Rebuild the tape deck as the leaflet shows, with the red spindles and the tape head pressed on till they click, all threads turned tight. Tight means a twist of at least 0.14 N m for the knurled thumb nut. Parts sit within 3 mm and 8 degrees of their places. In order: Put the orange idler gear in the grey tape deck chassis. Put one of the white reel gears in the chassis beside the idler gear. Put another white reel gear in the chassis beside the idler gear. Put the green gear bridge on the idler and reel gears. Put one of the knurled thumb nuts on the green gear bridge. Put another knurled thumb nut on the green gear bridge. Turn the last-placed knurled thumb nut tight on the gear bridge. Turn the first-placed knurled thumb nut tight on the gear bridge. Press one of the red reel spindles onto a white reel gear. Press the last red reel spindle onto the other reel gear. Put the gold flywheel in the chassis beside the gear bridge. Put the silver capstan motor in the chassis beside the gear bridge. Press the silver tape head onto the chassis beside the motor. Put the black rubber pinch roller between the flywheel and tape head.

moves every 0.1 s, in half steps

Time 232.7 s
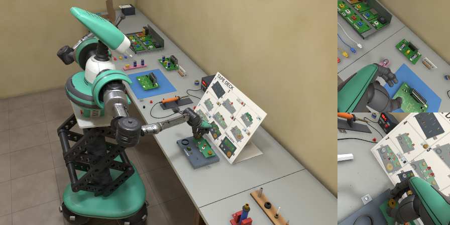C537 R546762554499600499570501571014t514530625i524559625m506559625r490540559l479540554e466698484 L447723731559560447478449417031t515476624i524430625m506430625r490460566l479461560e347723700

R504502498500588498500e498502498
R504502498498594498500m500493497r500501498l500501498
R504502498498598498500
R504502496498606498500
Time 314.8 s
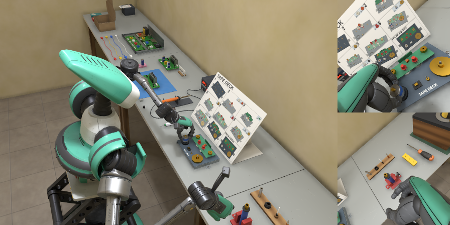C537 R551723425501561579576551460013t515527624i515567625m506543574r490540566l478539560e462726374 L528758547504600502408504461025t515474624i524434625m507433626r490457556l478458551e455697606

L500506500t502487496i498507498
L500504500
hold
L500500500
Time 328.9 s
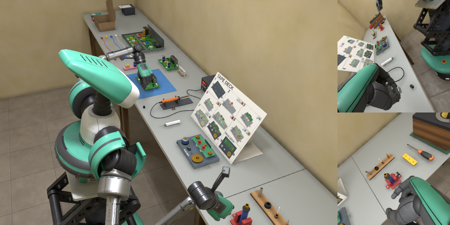C537 R551723425501561579576551460013t515527624i515567625m506543574r490540566l478539560e462726374 L471742640503600494452506587002t515465624i516442625m507455563r490458557l478458551e398697613

L558490404500466500500
L558498403500464498500
L556500403500462498500
L554500403500462498500
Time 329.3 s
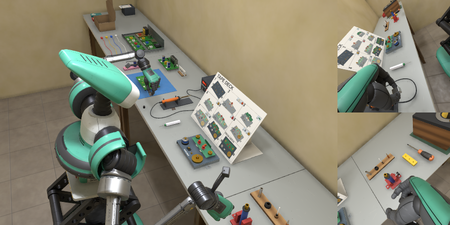C537 R551723425501561579576551460013t515527624i515567625m506543574r490540566l478539560e462726374 L483739621503600496432505573002t515465624i516442625m507455563r489458556l478458551e391698611

L554500407500462498500
L554500409500462498500
L552500409500460498500
L552500411500460498500
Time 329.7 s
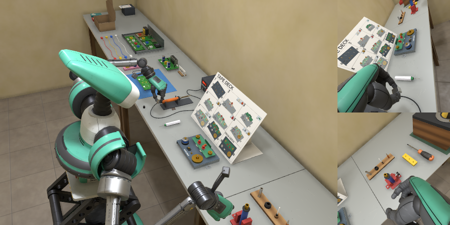C537 R551723425501561579576551460013t515527624i515567625m506543574r490540566l478539560e462726374 L495739600503600498413504549002t515465624i516442625m507455563r489458556l478458551e391697611

L552498411500462496500
L550498411500462498500
L550498411500462498500e560490519
L550498411500460498500e578482519
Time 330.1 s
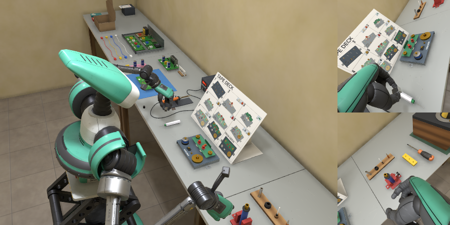C537 R551723425501561579576551460013t515527624i515567625m506543574r490540566l478539560e461726374 L505740582504600499403504524002t515465624i516442625m507455563r489458556l478458551e400696614

L552498409500460498500e594476516
L552500409500460498500e611478510
L556498405500462498500e632474498
L556500405500462498500t503486495i502513496r500499500e645472483
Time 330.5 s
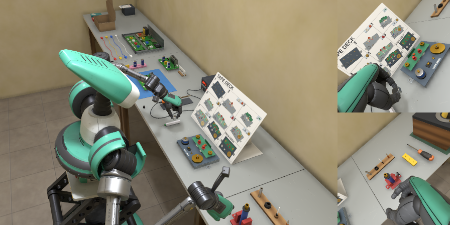C537 R551723425501561579576551460013t515527624i515567625m506543574r490540566l478539560e462726374 L516740563505600501400505497002t515465624i516442625m507455563r489458556l478458551e423691616

L558500403500462496500e653474464
L556504403500464496500e648480451
L552522407500466496500e641490435
L547542416500470498500
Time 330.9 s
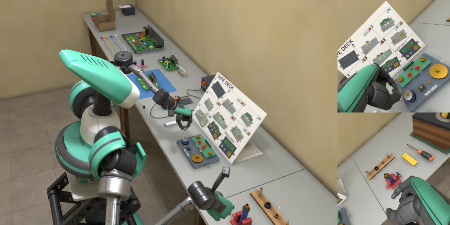C537 R551723425501561579576551460013t515527624i515567625m506543574r490540566l478539560e462726374 L528741544506600502404506472001t516464624i516441626m507455562r490457556l478458551e453687607

L533564439500476498500
L519574464500480498500
L507568485500488498500
L502552496e513522491
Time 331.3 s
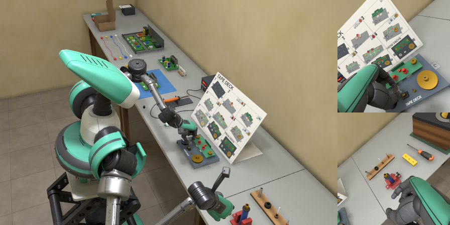C537 R551723425501561579576551460013t515527624i515567625m506543574r490540566l478539560e462726374 L533755535506600503409507458001t516464624i516441626m507455562r490457556l478458551e467694597

L498528500
L498510500t501488496
hold
hold
L498500500500502500500
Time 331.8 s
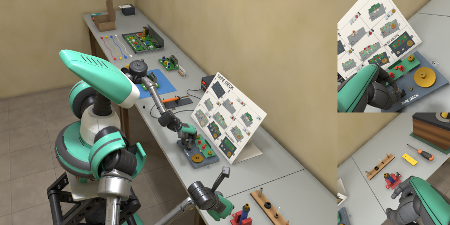C537 R551723425501561579576551460013t515527624i515567625m506543574r490540566l478539560e462726374 L533759535506600503410507458001t516464624i516441626m507455562r490457556l478458551e467695597

L496502500500504500500
L496504500
L498504500
hold
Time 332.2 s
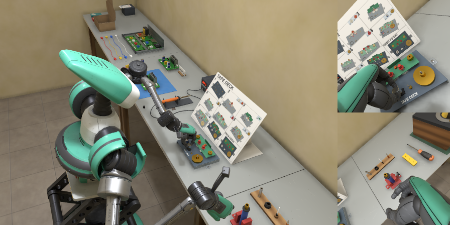C537 R551723425501561579576551460013t515527624i515567625m506543574r490540566l478539560e462726374 L532759535506600503409507460001t516464624i516441626m507455562r490457556l478458551e467695597

hold
hold
L500502500
L500504500
L500504500
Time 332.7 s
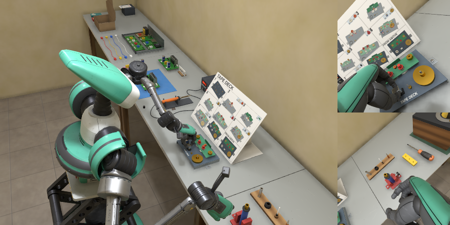C537 R551723425501561579576551460013t515527624i515567625m506543574r490540566l478539560e462726374 L532760535506600503409507459001t516464624i516441626m507455562r490457556l478458551e467695597

L500504500
L500506500
L498508500
L498508500
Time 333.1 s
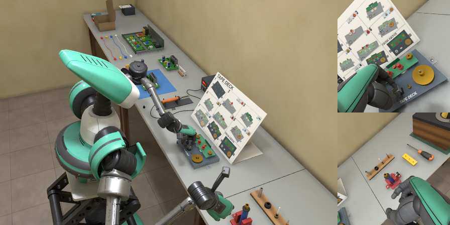C537 R551723425501561579576551460013t515527624i515567625m506543574r490540566l478539560e462726374 L532761535507600503409507459001t516464624i516441626m507455562r490457556l478458551e467696597

hold
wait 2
Lt502478491i505525489m500500501r500500501
Lt504464481i508538477m500500502l501501501
L498508500t505460476i510542472m500500501
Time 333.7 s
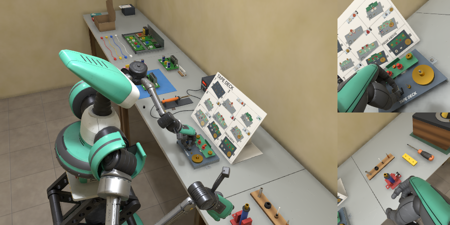C537 R551723425501561579576551460013t515527624i515567625m506543574r490540566l478539560e462726374 L532761535507600503409507459000t516464624i516441625m507455563r490457557l478458551e467696597

L498512500t505459476r500500499
L498516500i510542472m500500499l500500499
L498518500t505461478
L498522502t506462478
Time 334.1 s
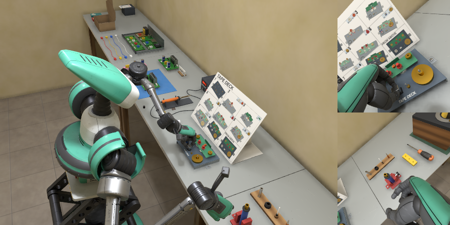C537 R551723425501561579576551460013t515527624i515567625m506543574r490540566l478539560e462726374 L532762534507600503409508460000t515462623i516440625m507455563r490457556l478459551e467697597

L496524502
L496526502
L496528502t506462477
L498526504
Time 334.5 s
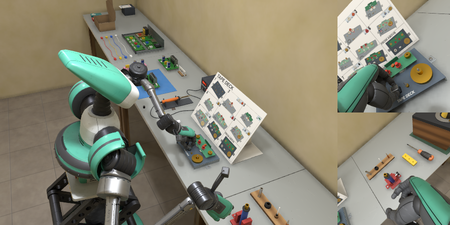C537 R551723425501561579576551460013t515527624i515567625m506543574r490540566l478539560e462726374 L532763534508600503409508459000t515461622i515439625m507455563r490457556l478459551e467698597

hold
L498522504
hold
hold
L500520502
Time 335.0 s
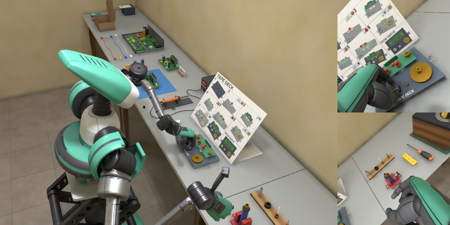C537 R551723425501561579576551460013t515527624i515567625m506543574r490540566l478539560e462726374 L532764534508600503409508459000t515460622i515438625m507455563r490457556l478459551e467698597

L500524502
hold
hold
hold
L502512504
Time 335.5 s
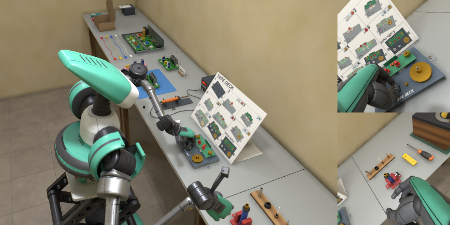C537 R551723425501561579576551460013t515527624i515567625m506543574r490540566l478539560e462726374 L532764534508600503409508459000t515460622i515438625m507455563r490457556l478459551e467698597

L502504504e502492498
L504502502
L504500502
L502500502
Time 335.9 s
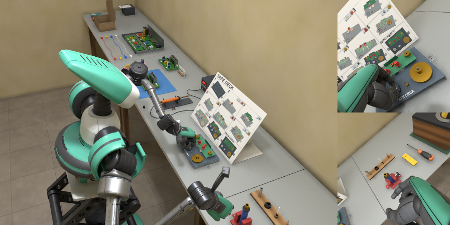C537 R551723425501561579576551460013t515527624i515567625m506543574r490540566l478539560e462726374 L532764534507600503409507459000t515460622i515439625m507455563r490457556l478459551e468697597

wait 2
Lt505468483i508539479r500499499l500499500
Lt503475489i506533485m500499499
L502500502t502482493i504526490l500499499
L502498502t502487496i503519494
L500496500t501489496i500514495
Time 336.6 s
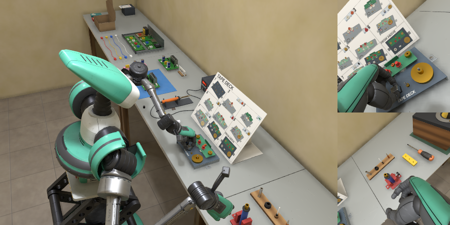C537 R551723425501561579576551460013t515527624i515567625m506543574r490540566l478539560e462726374 L532764535507600503409507459001t515463624i520441626m507454562r490456555l478457550e467697597

L500494498t501491497i498511496m500501500l501501501
Lt501492498i500510497
Lt502493498i501509497
Lt502493498i501508498m500500501
Lt502494498i501507498r500501501
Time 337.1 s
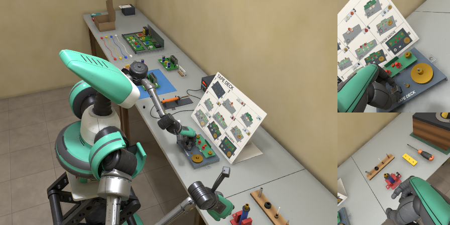C537 R551723425501561579576551460013t515527624i515567625m506543574r490540566l478539560e462726374 L532763535506600503409507459001t515464624i516440626m507455562r490456555l478458551e468697597

Lt501496499i501505499
Lt500498499i500502499r500499500
L498496500t500501500i499500500m500500499r500499499
Lt500501500i500499500
Lt500502500i500498500
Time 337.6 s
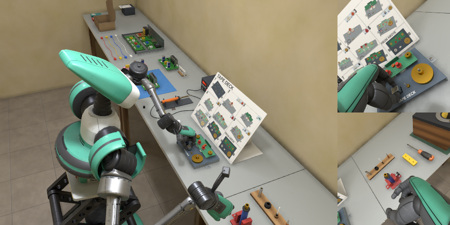C537 R551723425501561579576551460013t515527624i515567625m506543574r490540566l478539560e462726374 L532763535507600503409507459004t515466624i515438626m507455562r490456556l478458551e467696597

Lt500503500i500498499
L500500500t500506500i499495499m500500502r500501501l500501501
Lm500501505r500500503l500501504
Lt500504500i500497500m500501508r500501505l500501503
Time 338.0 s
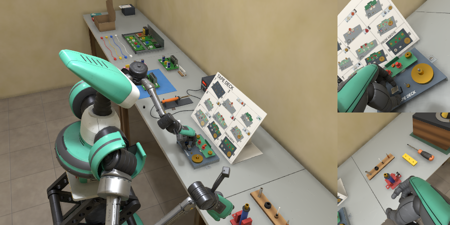C537 R551723425501561579576551460013t515527624i515567625m506543574r490540566l478539560e462726374 L532763535506600503409507459011t515470624i515434625m507455564r490457557l478459552e467696597

Lm500501505r500502507l501501506
Li500501500
L500498500m499500502r500501502l501501504
L500494500r500500502l500500502
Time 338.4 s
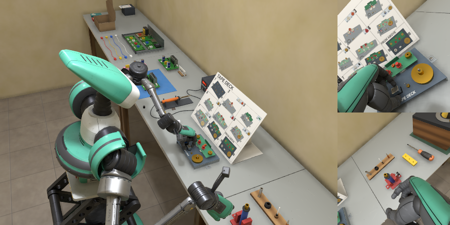C537 R551723425501561579576551460013t515527624i515567625m506543574r490540566l478539560e462726374 L532763535506600503409507459012t515472624i515433626m506457570r490459563l479461558e467696597

L500476500m500500502
L500454500m500500502r500500502l500500501
L502430504500500496500m500500502r500501501
L505414514499502494500m500500502r500501501e477460516
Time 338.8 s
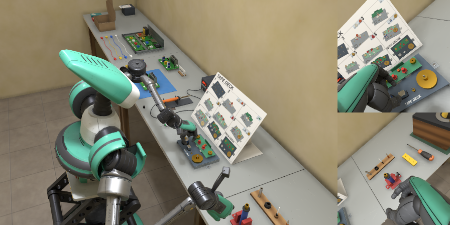C537 R551723425501561579576551460013t515527624i515567625m506543574r490540566l478539560e462726374 L533752535508600503409508460012t515472624i515433626m506457572r490460565l479461559e466693598

L505412536499502486500m500500502e456460530
L506420562498504480500m500500502
L502440586502504476500
L499458600505504471500
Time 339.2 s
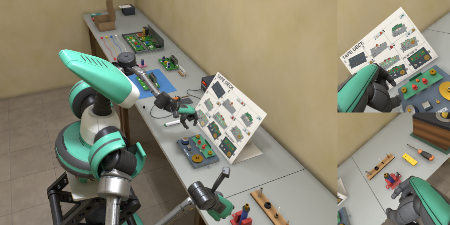C537 R551723425501561579576551460013t515527624i515567625m506543574r490540566l478539560e462726374 L534738546520598502410519462012t515472624i515433626m506457574r490460566l479461559e453688606

L495472605509504471500
L493478605512504473500e391514540
L487480606516502476500e396510527
L481480606518502480500
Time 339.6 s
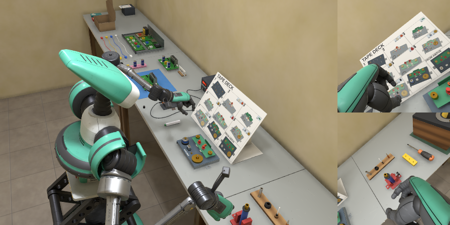C537 R551723425501561579576551460013t515527624i515567625m506543574r490540566l478539560e461726374 L533732571540591511415542467012t515472624i515433626m506457574r490460566l479461559e432691615

L471482603521502486500
L465488602521500490500
L457494598520500496500
L448502595518500504500
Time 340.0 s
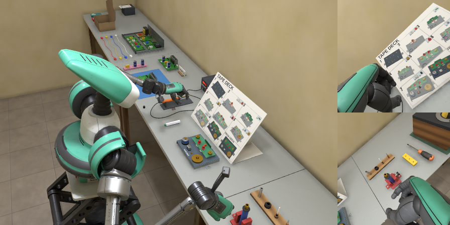C537 R551723425501561579576551460013t515527624i515567625m506543574r490540566l478539560e461726374 L527730590546586522418550474012t515472624i515433626m506457574r490460566l479461559e410695616

L440506592515500511500
L436510588513500513500
L429516581508500517500
L424520573502500522500e421520465
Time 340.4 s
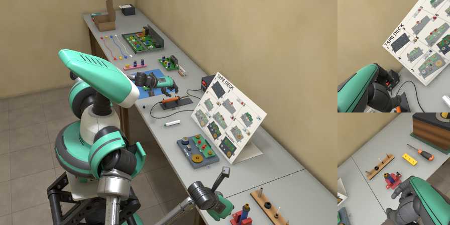C537 R551723425501561579576551460013t515527624i515567625m506543574r490540566l478539560e461726374 L511733610536588530412543478012t515472624i515433626m506457574r490460566l479461559e391698611

L418522568496500524500e425522465
L413522562492500525500
L409522556486502525500
L406522553482502526500
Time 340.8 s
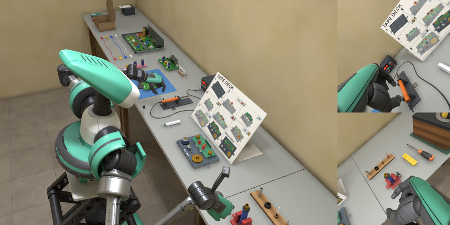C537 R551723425501561579576551460013t515527624i515567625m506543574r490540566l478539560e462726374 L492738622521595523406526477012t515472624i515433626m506457574r490460566l479461559e376702603

L406526549480504524500e452510462
L407536542478504520500e456514462
L424554529477504514500
L445568515479502510500
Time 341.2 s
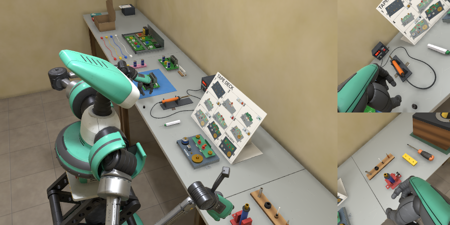C537 R551723425501561579576551460013t515527624i515567625m506543574r490540566l478539560e462726374 L476745628510599510404512477012t515472624i515433626m506457574r490460566l479461559e367704595

L468566505485502507500
L484552497490502505500
L495530494
hold
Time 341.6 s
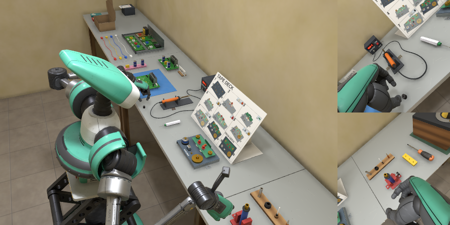C537 R551723425501561579576551460013t515527624i515567625m506543574r490540566l478539560e462726374 L472756628507600502403507477012t515472624i515433626m506457574r490460566l479461559e366703594

hold
hold
L501520506
L501540510e505504506
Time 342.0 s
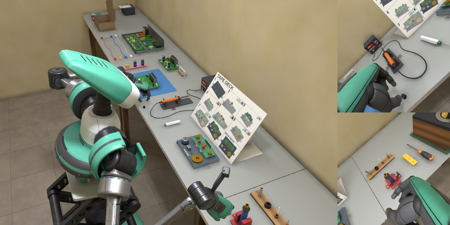C537 R551723425501561579576551460013t515527624i515567625m506543574r490540566l478539560e462726374 L472757628507600502403507477012t515472624i515433626m506457574r490460566l479461559e366703595

L499552510e511504509
L501548508e507502507
L498540504
L500528500
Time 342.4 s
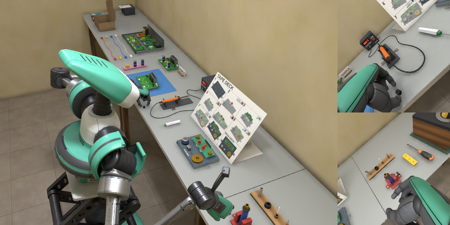C537 R551723425501561579576551460013t515527624i515567625m506543574r490540566l478539560e461726374 L472768630507600502403507477012t515472624i515433626m506457574r490460566l479461559e368703596

L500516500
L500510500
L498508500
hold
Lt500501501
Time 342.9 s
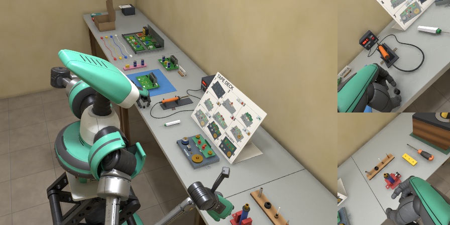C537 R551723425501561579576551460013t515527624i515567625m506543574r490540566l478539560e461726374 L472769630507600502403507477011t515472624i515433626m506457574r490460566l479461559e368703597

hold
L500506500t500500501i500503500
L498504500t500496501i500506500
L498502500t500496500
Lt501495500i501506500
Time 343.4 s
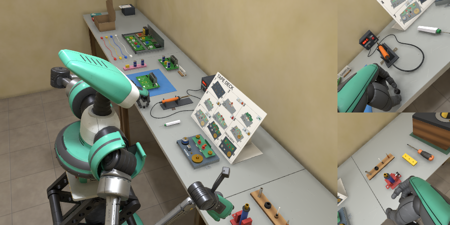C537 R551723425501561579576551460013t515527624i515567625m506543574r490540566l478539560e461726374 L472768630507600502403507477007t515470625i515438626m506457574r490460566l479461559e368703596

L500502500t500494500i501506500
Li501506500
L500500500t500494500i501506500
L500496500t500496498i500504498
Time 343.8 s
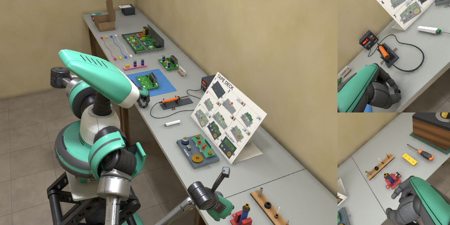C537 R551723425501561579576551460013t515527624i515567625m506543574r490540566l478539560e461726374 L472768630507600502403507477002t515467626i516442627m506457574r490460566l479461559e368703596

L500488500t501491497i501508497m500500498r500500498l500500498
L500476500t501490496i501509496m500500497r500500497l501500497
L500464500t501489497i501510497m500500497
L502448500t501490497i502510497m500500497r500500497l501499497
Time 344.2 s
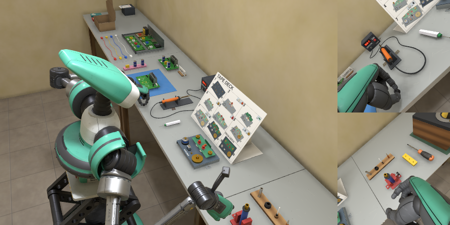C537 R551723425501561579576551460013t515527624i515567625m506543574r490540566l478539560e461726374 L472763630507600502403507477001t515466624i516443626m506457571r490460563l479461557e367703596

L502442500m500500497r500500497e495508494
L500458500e498506496
Lm500500497r500500497l500500498e500506498
hold
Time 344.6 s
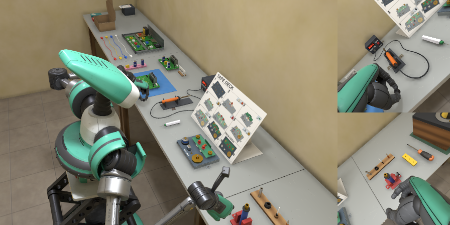C537 R551723425501561579576551460013t515527624i515567625m506543574r490540566l478539560e462726374 L472756630507600502403507477001t515466624i517443626m506456568r491460560l479460554e367704595

Lm500500497r500499497l500500498
hold
Lm500500497l500499498
L502484500r499499499
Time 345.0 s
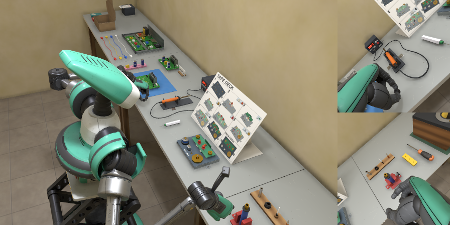C537 R551723425501561579576551460013t515527624i515567625m506543574r490540566l478539560e462726374 L472756630507600502403507477001t515466624i517443626m507456565r491459558l479460552e367704595

L504456498
L515434483m500499499r499499499l500499499
L533424461
L551436437500502500500
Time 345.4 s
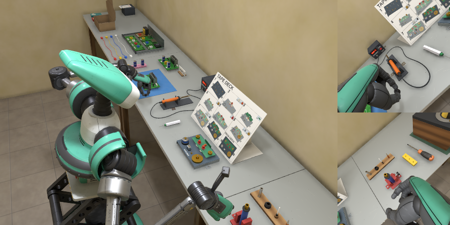C537 R551723425501561579576551460013t515527624i515567625m506543574r490540566l478539560e462726374 L476743625507600502403508477001t515466624i517443626m507456563r490458556l478458551e368703596

L563460420500504500500t502490497m500499499r500498499
L570482411
L574494407498504500500
L574498407
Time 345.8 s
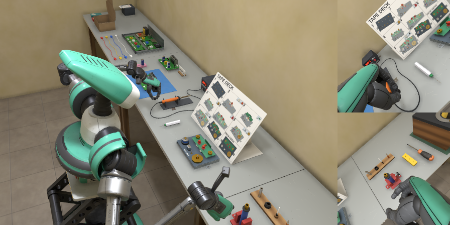C537 R551723425501561579576551460013t515527624i515567625m506543574r490540566l478539560e462726374 L490739607507600501402507480002t515466624i517443626m507455563r490457556l478458551e377700604

L574500405500504500500
L574498405500504498500
L572500405500504498500
L570500403e609480534
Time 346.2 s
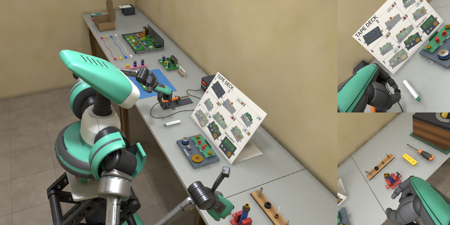C537 R551723425501561579576551460013t515527624i515567625m506543574r490540566l478539560e462726374 L505740587507600501402507482002t515466624i517443626m507455563r490457556l478458551e396697613

L568500404500504500500e615476524
L568498404e624474513
L563502398500504500500e627482503
L561498398e624482493
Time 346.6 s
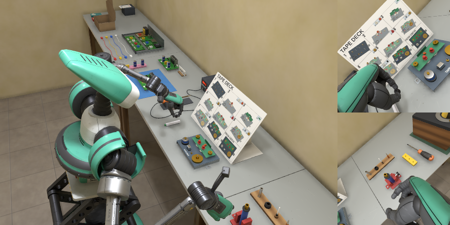C537 R551723425501561579576551460013t515527624i515567625m506543574r490540566l478539560e461726374 L519740567506600502401506485002t515466624i517443626m507455563r490457556l478458551e421693616

L557498397500504498500e623482479
L553498393e620482469
L544502390500504498500e615486460
L542508390
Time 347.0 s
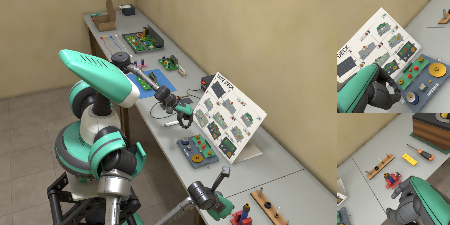C537 R551723425501561579576551460013t515527624i515567625m506543574r490540566l478539560e461726374 L529740545507600501401507487002t515466624i517443626m507455563r490457556l478458551e446689610

L539520394500504500500
L532542409
L522564436500502498500e561524458
L511572465500502498500e534528477
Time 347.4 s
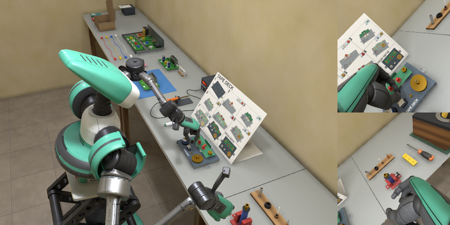C537 R551723425501561579576551460013t515527624i515567625m506543574r490540566l478539560e461726374 L536750528506600501401507488002t515466624i517443626m507455563r490457556l478458551e464692600

L503564486e515528491
L500544496
hold
hold
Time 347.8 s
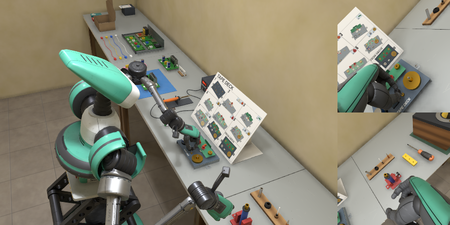C537 R551723425501561579576551460013t515527624i515567625m506543574r490540566l478539560e462726374 L536757527507600501401507489002t515466624i517443626m507455563r490457556l478458551e466696598

hold
L500504502
L500508502
L498508502
L498508500
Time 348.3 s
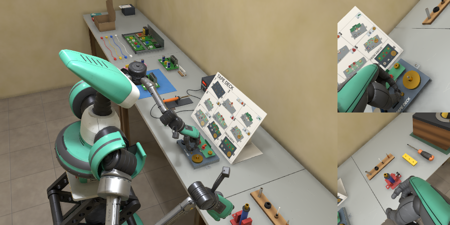C537 R551723425501561579576551460013t515527624i515567625m506543574r490540566l478539560e462726374 L536758527507600501401507489002t515466624i517443626m507455563r490457556l478458551e466697598

L500508500
L500506500
L500504500
hold
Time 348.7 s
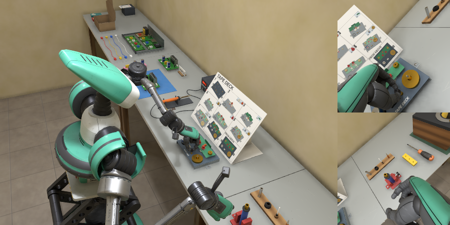C537 R551723425501561579576551460013t515527624i515567625m506543574r490540566l478539560e462726374 L536760528507600501401507489002t515466624i517443626m507455563r490457556l478458551e466698598

L500500500
hold
hold
L500502500t502491497
